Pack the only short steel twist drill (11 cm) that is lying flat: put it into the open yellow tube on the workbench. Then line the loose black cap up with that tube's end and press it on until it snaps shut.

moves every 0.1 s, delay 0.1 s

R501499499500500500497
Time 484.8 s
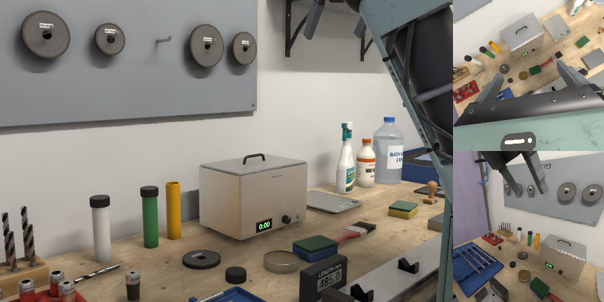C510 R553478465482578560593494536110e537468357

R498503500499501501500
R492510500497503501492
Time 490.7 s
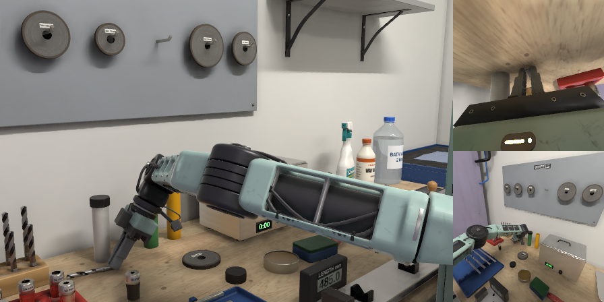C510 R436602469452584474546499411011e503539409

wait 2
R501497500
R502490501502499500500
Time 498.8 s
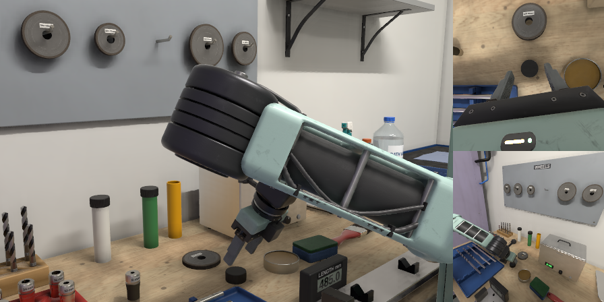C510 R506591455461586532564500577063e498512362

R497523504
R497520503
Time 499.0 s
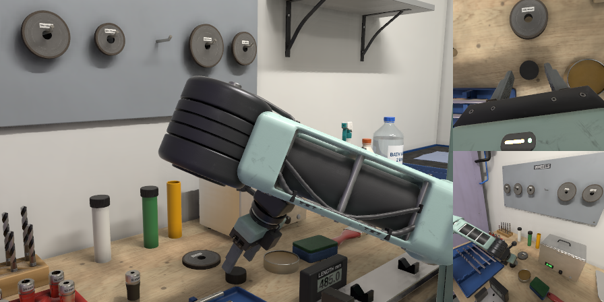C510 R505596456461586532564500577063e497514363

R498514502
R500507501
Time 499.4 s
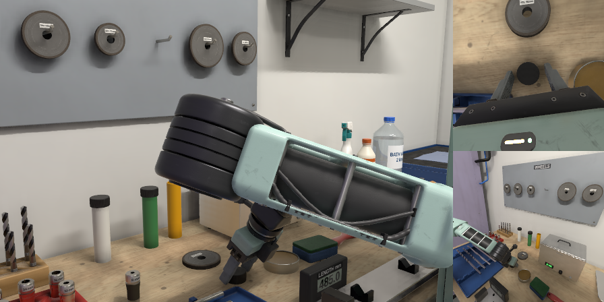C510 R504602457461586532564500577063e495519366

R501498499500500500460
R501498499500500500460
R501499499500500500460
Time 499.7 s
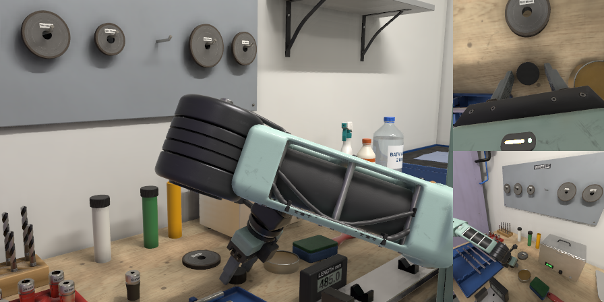C510 R504602457461586532564500577063e495519366

hold
R501499500
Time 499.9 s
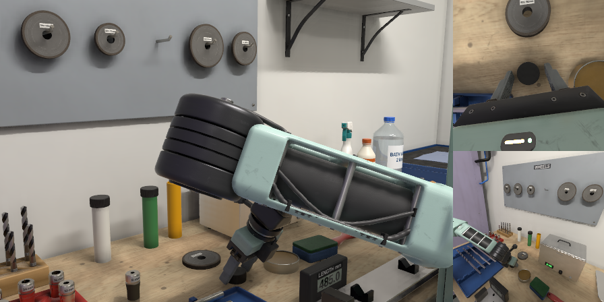C510 R504602457461586532564500577063e495519365

R501499500500500501460
R501499500500500501490
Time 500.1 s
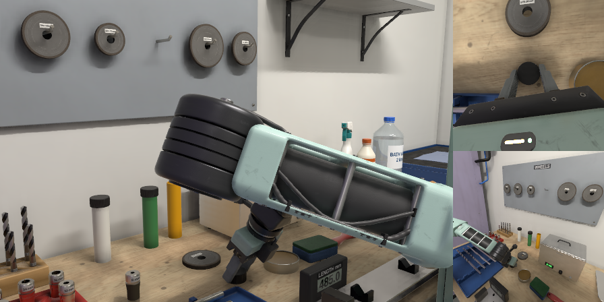C510 R504602457461586532564500577043e495519365

R501499499500500500490
R501499499500500500490
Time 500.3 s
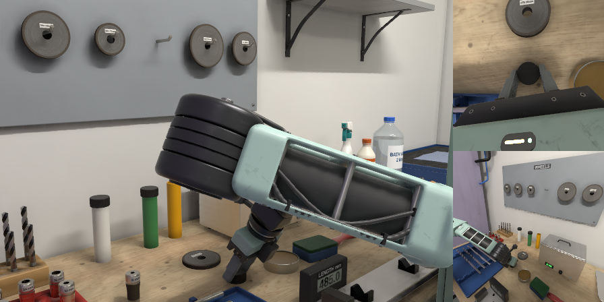C510 R503602457461586532564500577043e495519366

hold
hold
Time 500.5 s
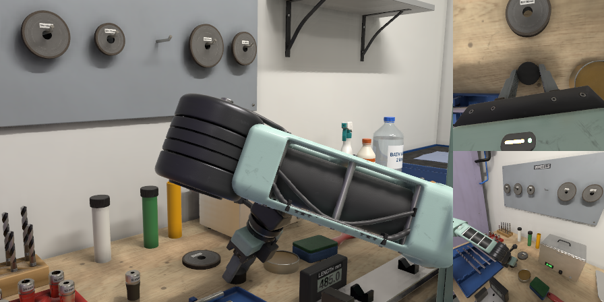C510 R503602457461586532564500577043e495519366

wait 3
R499491504
R496482508500501500500e502494499
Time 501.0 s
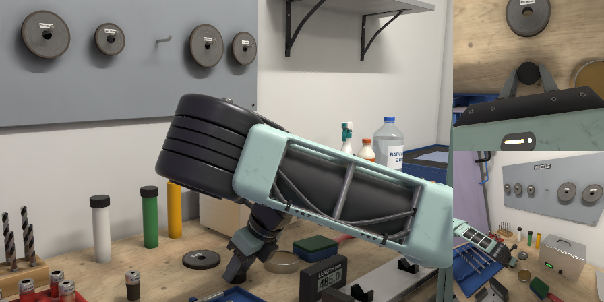C510 R503602457461586532564500577043e495519366

R492473515
R488467520500502500500
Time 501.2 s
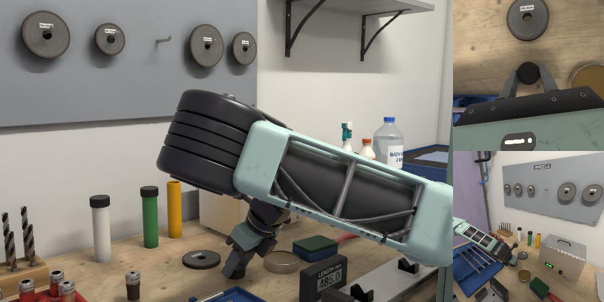C510 R503598459461586532564500577043e496517366

R484464528500503500500
R481465533501504500500
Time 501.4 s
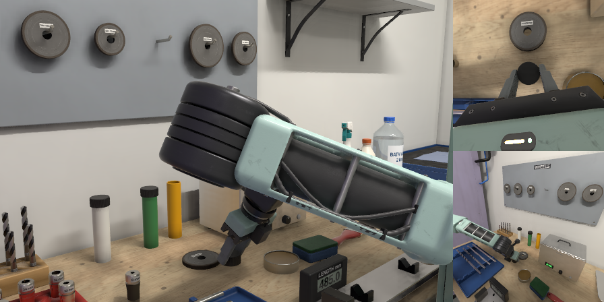C510 R500592463462586533565500576043e497515367

R480468537501504500500
R478471538501505501500e502502522
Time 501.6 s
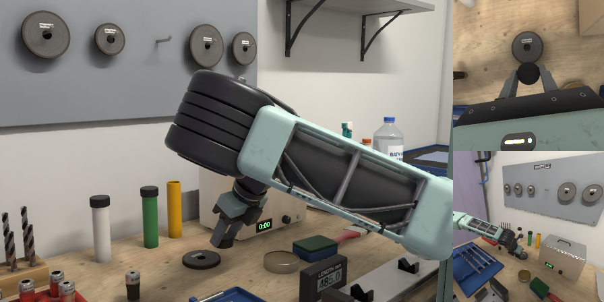C510 R496585470463586534567500574043e498512370

R477472539500505501500e502505525
R477474539500505500500
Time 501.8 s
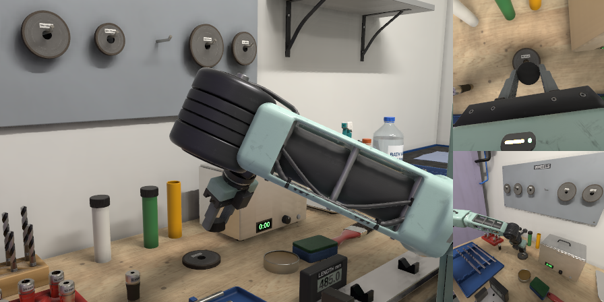C510 R491579478464586535570500572043e499512374

R477474541501505500500
R477476540501505501500
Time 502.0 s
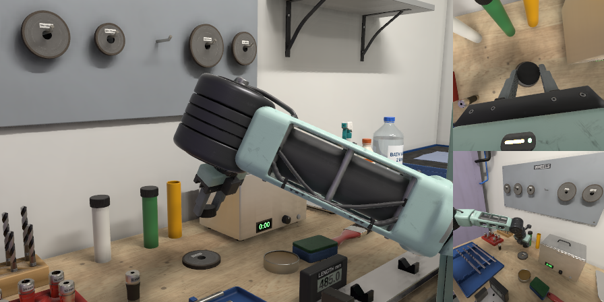C510 R486574486465587536572500569043e499514380

R477475540501505501500
R478477538500505501500
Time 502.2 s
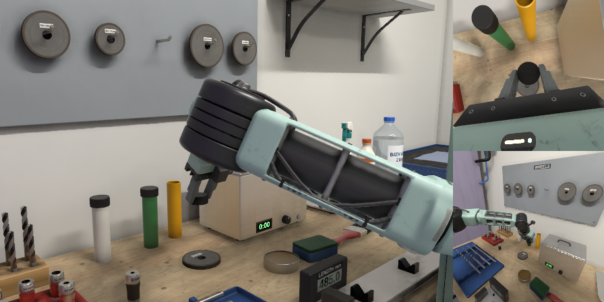C510 R482570492467586538574499567043e500515387

R479480535500504501500
R482483531500504501500
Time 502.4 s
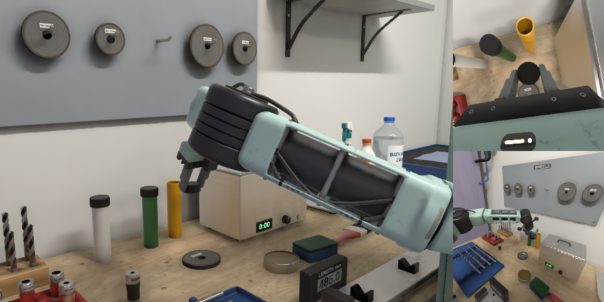C510 R476564503468586539577500564043e503516395

R487490523
R492497514501501501500
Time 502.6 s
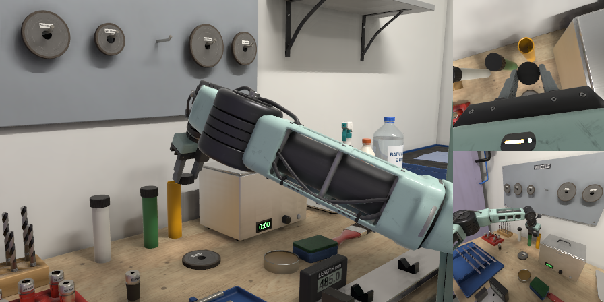C510 R472561509469587540579500561043e505518403

R496500506
hold
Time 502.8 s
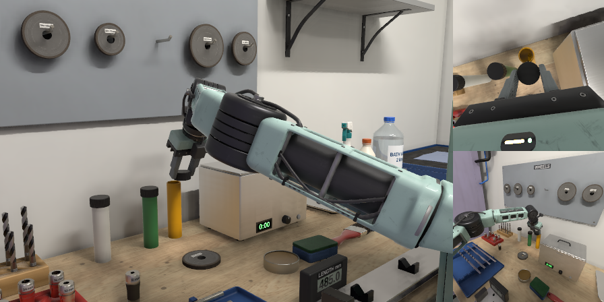C510 R470560513469586540579500561043e507520407

R501499500500500500500
hold
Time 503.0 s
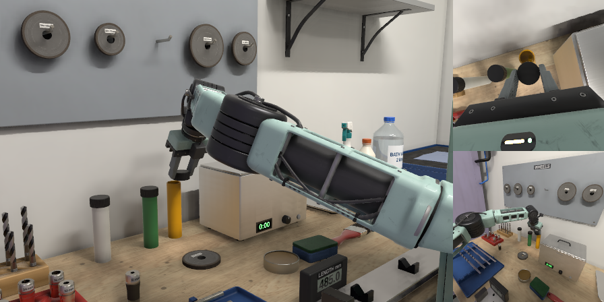C510 R470560513469586541580500561043e507520407

hold
R497500503
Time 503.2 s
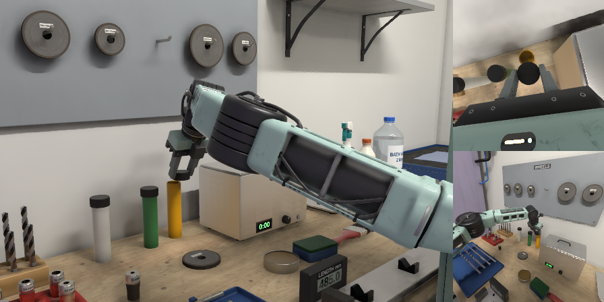C510 R470560514469586540580500560043e507520407

R494502508
R491505514
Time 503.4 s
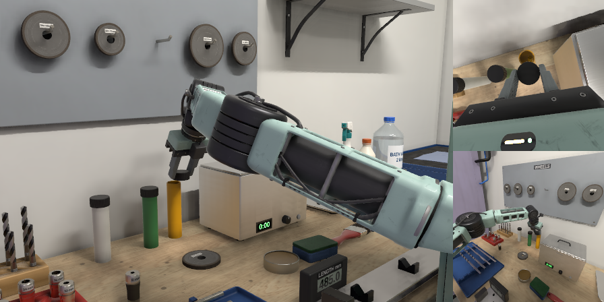C510 R469560514469586540580500560043e508520408

R489506516
R491506513
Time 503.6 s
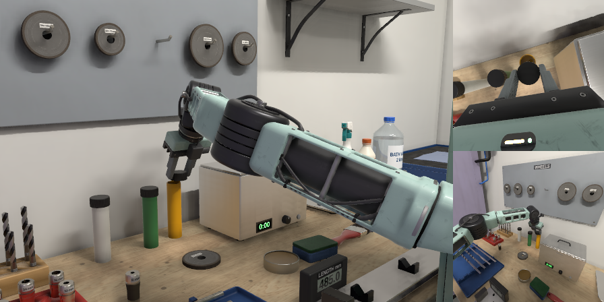C510 R467561517470586540580500560043e509522412

R494505508
R498503503
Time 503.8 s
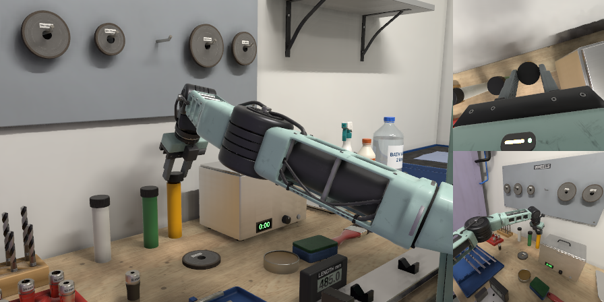C510 R465563520470586540580500560043e512525417

hold
hold
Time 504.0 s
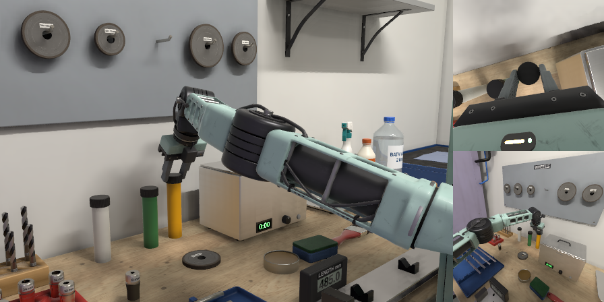C510 R464564521470586540580500561043e513526418

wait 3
R501498500
hold
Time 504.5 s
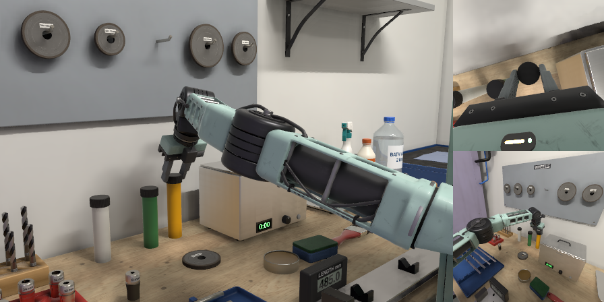C510 R464564521469586540580500561043e513526418

R501498500
hold
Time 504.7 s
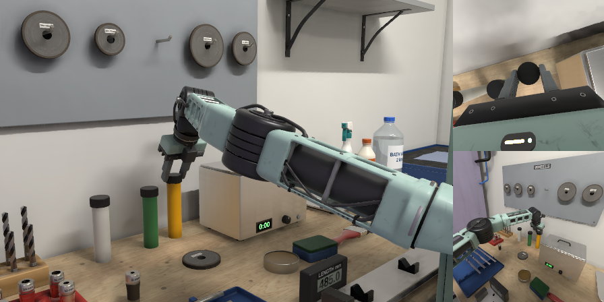C510 R464564521469586540580500561043e513526418

hold
R502499500
hold
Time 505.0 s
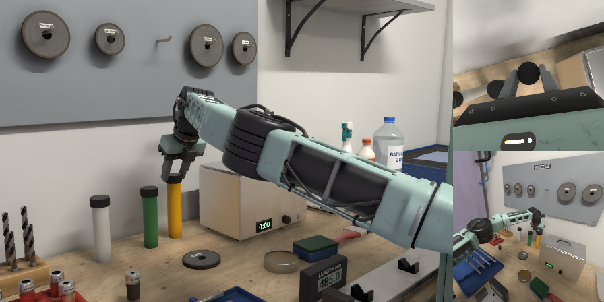C510 R464564521469586540580500561043e513526419

R502500500
R501502499
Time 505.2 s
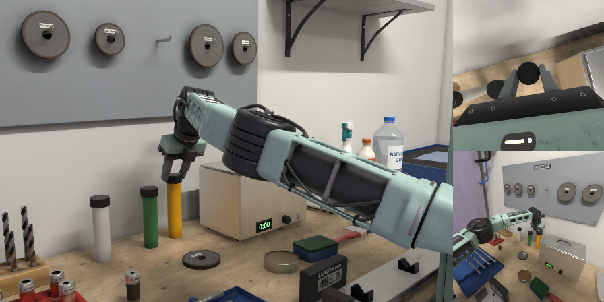C510 R464564521469586540580500561043e513526419

R501503499
R501503499
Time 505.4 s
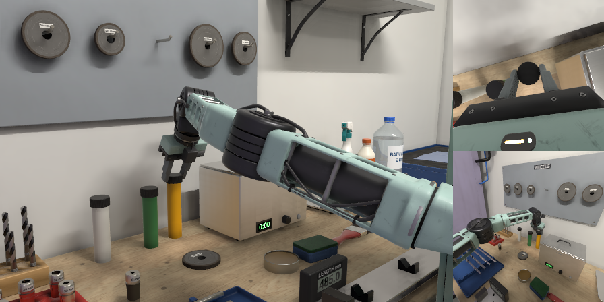C510 R464564521469586540580500561043e513526418

hold
hold
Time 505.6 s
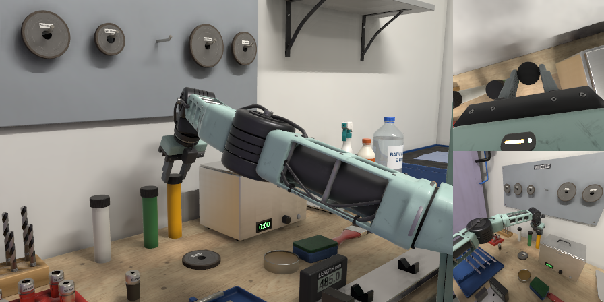C510 R464564521469586540580500561043e513526418

R501500500
R501498500
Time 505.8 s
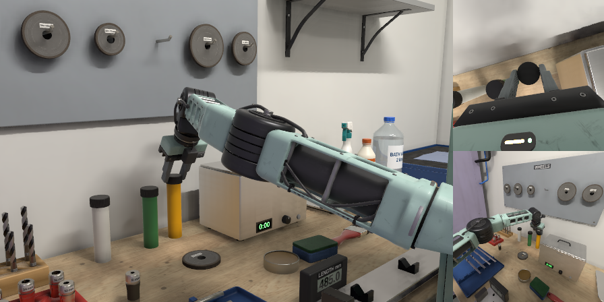C510 R464564521469586540580500561043e512526418

R501496500
R500496499
